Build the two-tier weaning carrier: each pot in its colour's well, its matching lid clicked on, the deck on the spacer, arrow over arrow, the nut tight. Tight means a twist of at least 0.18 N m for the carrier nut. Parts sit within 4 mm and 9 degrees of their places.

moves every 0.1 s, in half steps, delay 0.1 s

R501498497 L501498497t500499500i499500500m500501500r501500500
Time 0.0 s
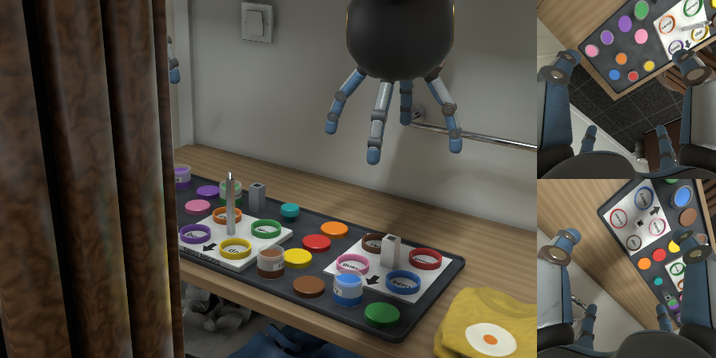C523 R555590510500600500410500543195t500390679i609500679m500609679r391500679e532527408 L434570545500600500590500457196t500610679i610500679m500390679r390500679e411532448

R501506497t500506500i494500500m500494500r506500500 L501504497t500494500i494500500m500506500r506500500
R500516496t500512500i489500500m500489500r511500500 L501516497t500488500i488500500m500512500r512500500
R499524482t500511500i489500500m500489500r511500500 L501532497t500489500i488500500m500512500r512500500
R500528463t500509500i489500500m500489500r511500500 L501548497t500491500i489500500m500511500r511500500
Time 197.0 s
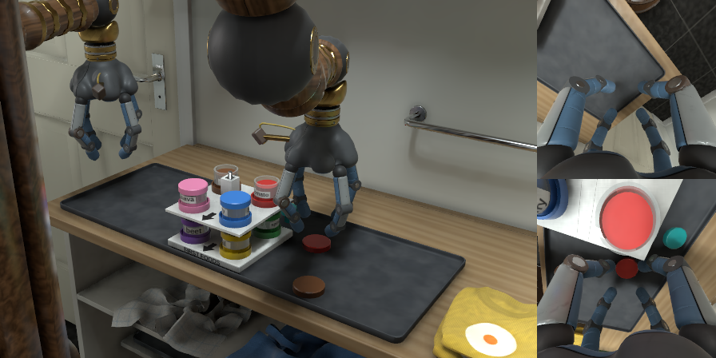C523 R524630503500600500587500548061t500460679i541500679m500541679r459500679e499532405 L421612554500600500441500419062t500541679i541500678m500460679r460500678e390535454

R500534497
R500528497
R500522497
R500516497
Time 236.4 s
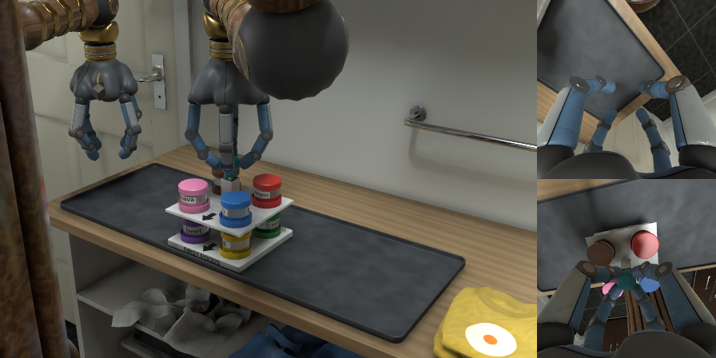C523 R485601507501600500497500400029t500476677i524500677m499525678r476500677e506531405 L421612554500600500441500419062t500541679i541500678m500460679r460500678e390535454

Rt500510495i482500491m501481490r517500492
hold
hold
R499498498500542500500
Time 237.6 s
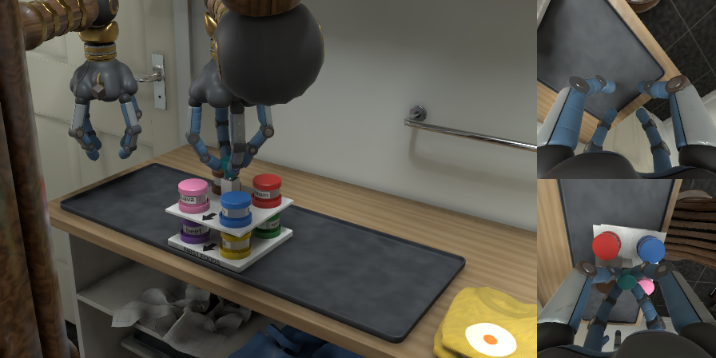C523 R485601507500600500400500501028t500476677i524500677m500524678r476500677e499532404 L421612554500600500441500419062t500541679i541500678m500460679r460500678e390535454

R499498498500596500500
R499498498500594500500
R499498498500594500500
R500498497500592500500i474502484m499474485r524500486
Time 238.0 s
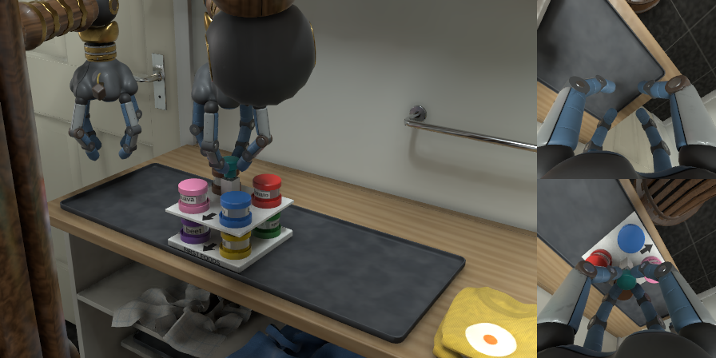C523 R485601507500600500427500568028t500476677i524499677m500524677r476500677e497532404 L421612554500600500441500419062t500541679i541500678m500460679r460500678e390535454

R499498498502592499500
R499498498502592499500
R500498497501592502500
R499498498501592502500
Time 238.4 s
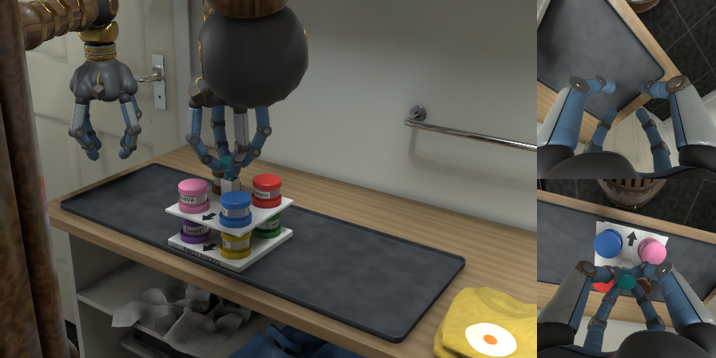C523 R485601507500600500480500598028t500476677i524500677m500524678r476500677e496533403 L421612554500600500441500419062t500541679i541500678m500460679r460500678e390535454

R499498498500592500500
R499498498500590500500
R499498498500590500500
R500498497500592500500
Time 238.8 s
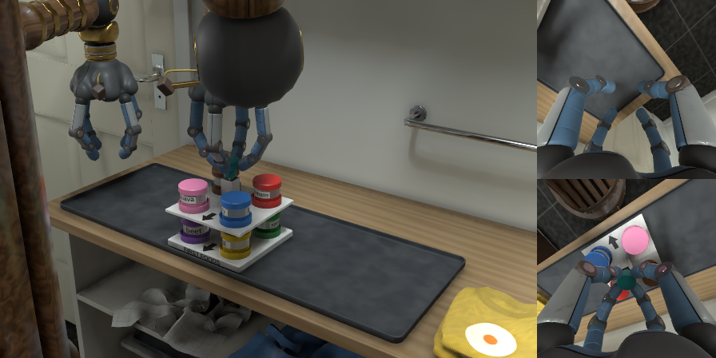C523 R485601507500600500549500587028t500476677i524500677m500524678r476500677e495533403 L421612554500600500441500419062t500541679i541500678m500460679r460500678e390535454

R500498497502592499500
R499498498502592499500
R500498497501592502500i474503485
R500498497501592502500
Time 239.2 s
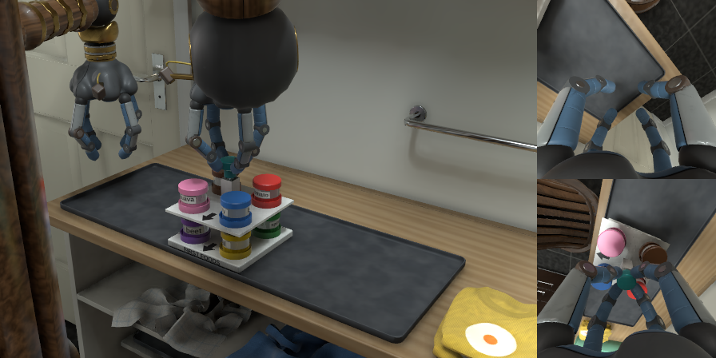C523 R485601507500600500594500533028t500476677i524500677m500524678r476500677e494533403 L421612554500600500442500419062t500541679i541500678m500460679r460500678e390535454

R500498497500592500500
R499498498500592500500
R500498497500592500500
R500498497502592499500
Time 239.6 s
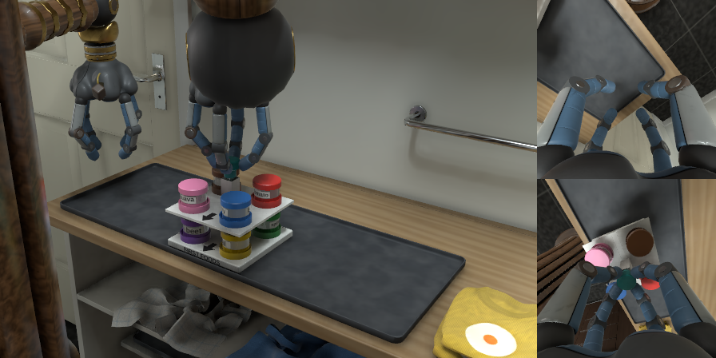C523 R485602507500600500593500463028t500476677i524500677m500524678r476500677e493533403 L421612554500600500441500419062t500541679i541500678m500460679r460500678e390535454

R500498497502592499500
R500498497500592500500
R500498497500592500500
R500498497500570500500
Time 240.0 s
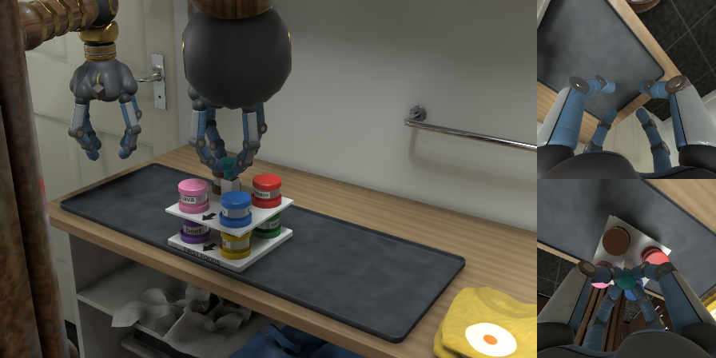C523 R485602507500600500545499411028t500476677i524500677m500524678r476500677e492533403 L421612554500600500442500419062t500541679i541500678m500460679r460500678e390535454

R500498497500532500500
hold
Rt500513493i477503487m499477487r521500488
Rt500510495i482503490m499482490r517500491
Rt500505498i491501496m500490496r509500496
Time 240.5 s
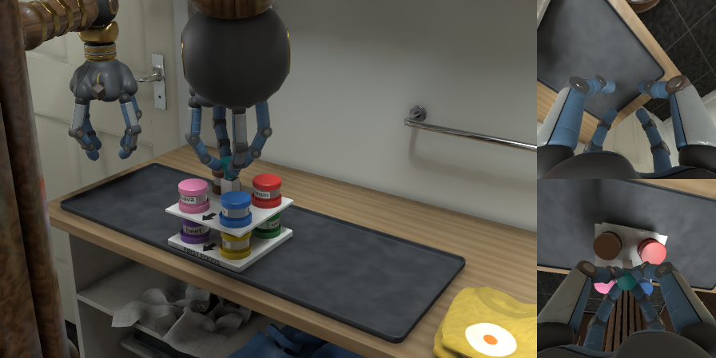C523 R485602507500600499532499405028t500476677i524500677m500524678r476500677e492533403 L421612554500600500441500419062t500541679i541500678m500460679r460500678e390535454

R500498497500502500500t500501500i499500500m500499500r501500500
Rt500499500i501500500m500501500r499500500
Rt500499499i501500499m500501499
R500500497500476500500t500498499i501500499m500501499r499500499
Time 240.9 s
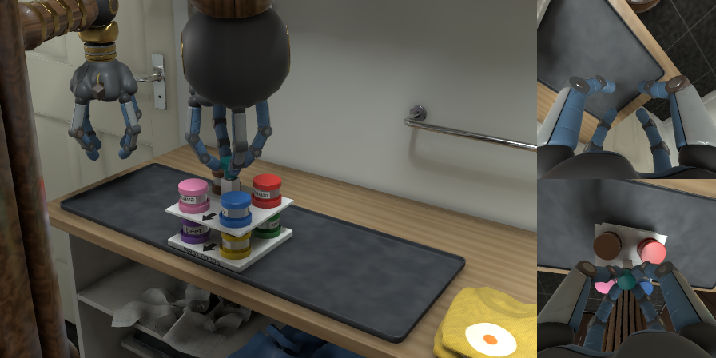C523 R485601507500600499532499405032t500474678i526500678m500526678r474500678e492533403 L421612554500600500441500419062t500541679i541500678m500460679r460500678e390534454

R500500497501438502500t500498499i502500499m500502499r498500499
R500498497501416502500t500492500i508500500m500509500r491500500e511500502
R500498497500410500500t500492501i509500501m501509500r491500501
R502498496500410500500t500494502m500507501r493500502
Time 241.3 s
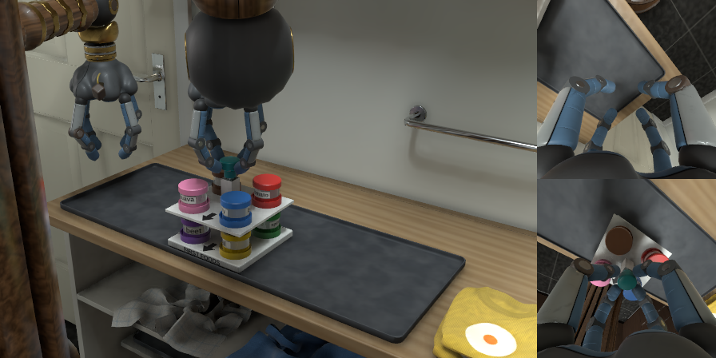C523 R485601507500600499584500445048t500467677i534500678m500534678r466500678e493533403 L421612554500600500441500419062t500541679i541500678m500460679r460500678e390535454

R500498497500408500500t500497501
R500498497500408500500t500499501
R500498497500408500500
R500498497501410502500t500499500
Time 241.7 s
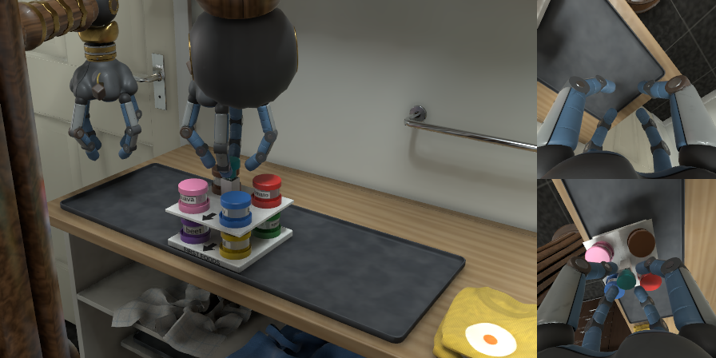C523 R485601507501600500600499505051t500465679i535500678m500536678r465500679e494533403 L421612554500600500441500419062t500541679i541500678m500460679r460500678e390535454

R500500497501410502500
R500500497500408500500
R500498497500408500500
R500498497500410500500
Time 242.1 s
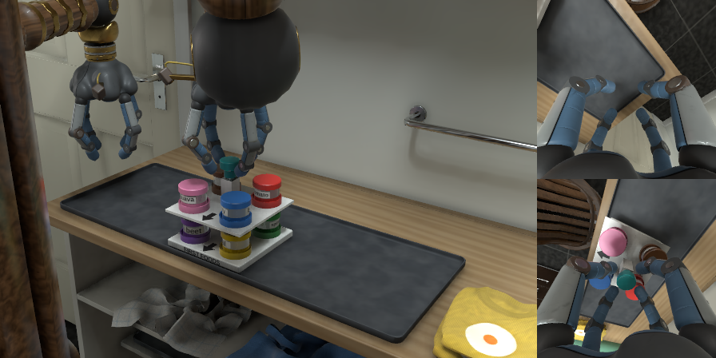C523 R485601507500600500573500569052t500464678i535500678m500536678r465500679e494533403 L421612554500600500441500419062t500541679i541500678m500460679r460500678e390535454

R500498497500410500500
R503498498500410500500
R500498497500408500500
R500500497500408500500
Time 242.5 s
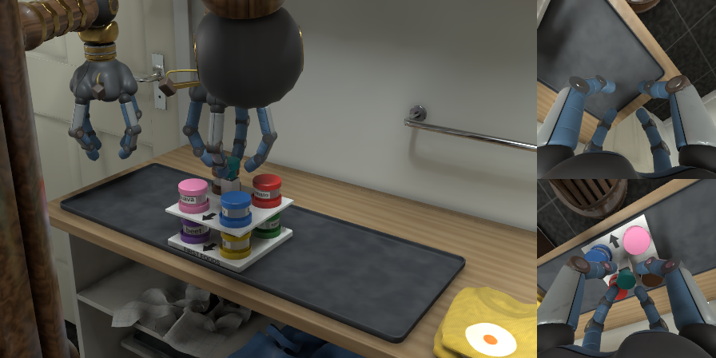C523 R485601507500600500510500599052t500464678i535500678m500536678r465500679e495533403 L421612554500600500441500419062t500541679i541500678m500460679r460500678e390535454

R500500497500410500500
R500498497500408500500e513498505
R500498497500406500500
R500498497500404500500
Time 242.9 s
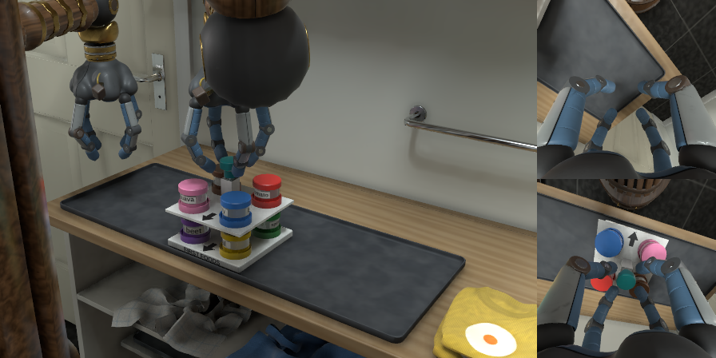C523 R485601507500600500442500581052t500464678i536500678m500536678r465500679e497532404 L421612554500600500441500419062t500541679i541500678m500460679r460500678e390535454

R499498496500404500500
R502498496500406500500
R500500497500406500500
R500500497500404500500
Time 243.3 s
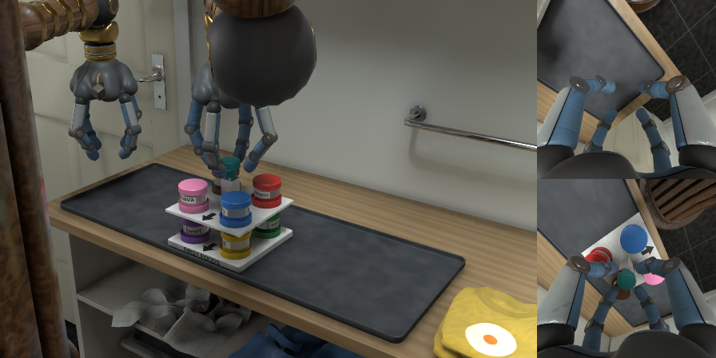C523 R485602507500600499402500520052t500464678i536500678m500536678r465500679e498532404 L421612554500600500441500419062t500541679i541500678m500460679r460500678e390535454

R500498497501404502500
R500498497501404502500
R500498497502404499500e519496506
R500498497502406499500
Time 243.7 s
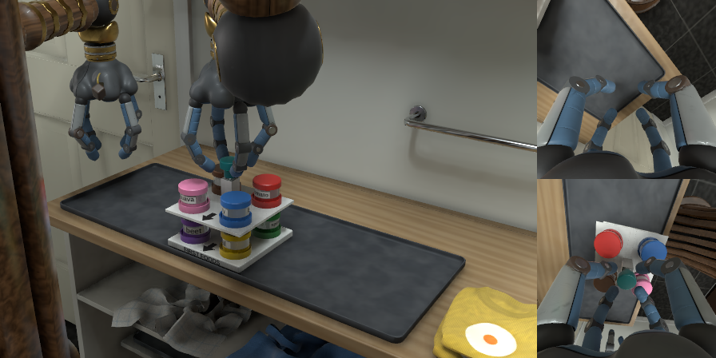C523 R485601507500600500420500440052t500464678i536500678m500536678r465500679e501532404 L421612554500600500441500419062t500541679i541500678m500460679r460500678e390535454

R502498496500406500500
R499498496500404500500t500503500i497500500m500496500r504500500
R500498497500404500500t500509500i492500500m500491500r510500500
R500498497500418500500t500511500i489500500m500489500r512500500
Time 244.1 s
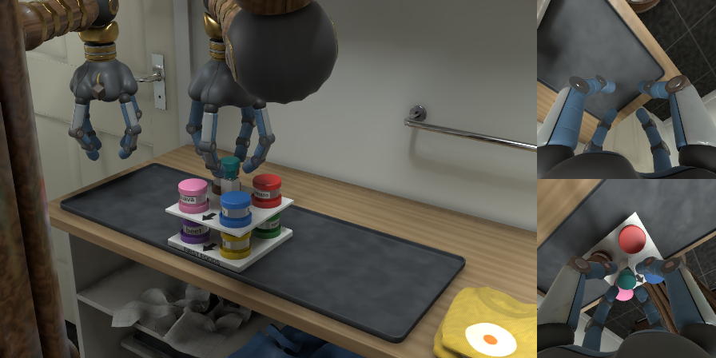C523 R485601507500600500480500402042t500470679i531500678m500531679r470500679e504531405 L421612554500600500441500419062t500541679i541500678m500460679r460500678e390535454

R500500497500454500500t500510500i490500500m500490500r505500500
R500500497500486500500t500504500i496500500m500495500r505500500
Rt500500499m500498499r503500499
R500500497501502502500t500506496i491499495m501489494r513500494
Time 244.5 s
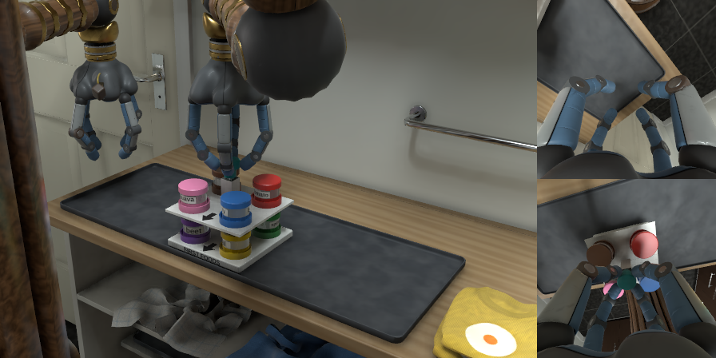C523 R485601507501600500493500400032t500474679i526501679m499526679r474500680e505531405 L421612554500600500441500419062t500541679i541500678m500460679r460500678e390535454

Rt500512494i483499491m501481490r520500490
R500498497t500511495i485500492m500484492r517500491
Rt500511495i483500491m500482491r518500490
hold
R500498497500512500500t500511494r519500490
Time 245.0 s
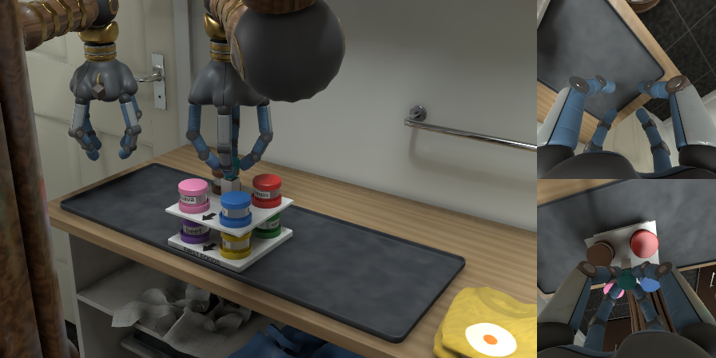C523 R485602507500600500493500400029t500476678i525500678m500525678r476500678e505531405 L421612554500600500441500419062t500541679i541500678m500460679r460500678e390535454

R500498497500550500500i482500491m500482490
R500498497500584500500m500481490
R500498497500594500500t500512494i481500490m500480489r521500489
R500498497500596500500t500515492i477500487m499477487r524500486
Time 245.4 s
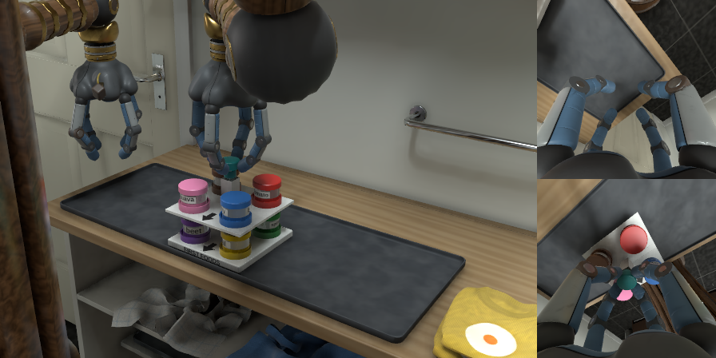C523 R485602507500600500442500418029t500476678i525500678m500525678r476500678e502532404 L421612554500600500441500419062t500541679i541500678m500460679r460500678e390535454

R500498497500596500500
R500498497500596500500
R500496497500596500500
R500496497500596500500
